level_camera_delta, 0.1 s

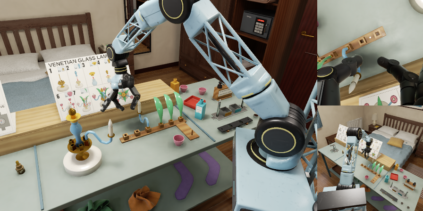R -154 633 983, 12 97 -19, -99 12 0, 30, tips 0 -28 175, 30 118 163, 0 25 178, -30 125 157. Base. Camera 1651, 1 54 84, 100 -1 0

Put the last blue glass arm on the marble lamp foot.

R539521531491463499501t500500500i500503497m500500500r500500500 B500500500
